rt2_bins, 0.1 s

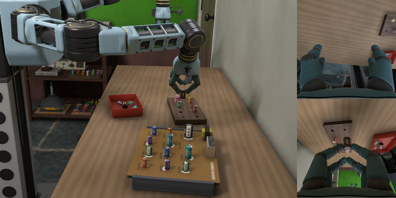R 567 -253 141, 4 50 -87, -100 9 0, 14, tips 19 -13 131, 19 17 131, -19 6 127, -19 -5 127. L 543 177 232, 0 0 -100, 0 -100 0, 112, tips 19 66 131, 19 -66 131, -19 -66 131, -19 66 131. Base. Camera 359 -1288 480, 8 93 -35, 100 -8 2

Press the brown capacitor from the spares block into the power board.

0 128 111 129 129 129 94 254 128 128 128 128 128 128 128 128 128 128 128 128 128 128 128 128 128 128 0 128 128 128 128 128 128 128 128 128 128 128 128 128 128 128
